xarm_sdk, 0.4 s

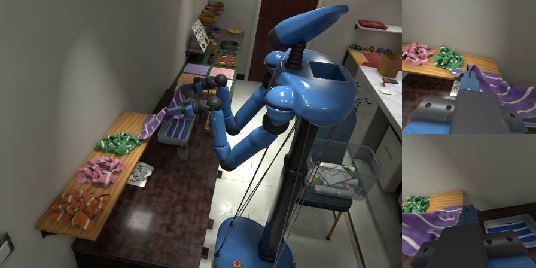R 569 -164 466, 94 -1 -35, -1 -100 0, 2. L 570 103 466, 94 -1 -35, -1 -100 0, 2. Base. Camera 269 1367 1247, 9 -82 -57, -98 -16 7
right.set_servo_cartesian([568.7, -163.7, 465.9, 179.8, -69.7, -0.4])
right.set_gripper_position(20)
left.set_servo_cartesian([569.9, 102.7, 465.8, 179.9, -69.7, -0.6])
left.set_gripper_position(20)
base.move(0.0, 0.0, 0.0)

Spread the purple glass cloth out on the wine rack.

right.set_servo_cartesian([558.9, -170.5, 472.4, 180.5, -73.7, -0.9])
right.set_gripper_position(9)
left.set_servo_cartesian([559.6, 104.3, 472.4, 180.4, -73.7, -0.6])
left.set_gripper_position(0)
base.move(0.0, 0.1, 0.0)
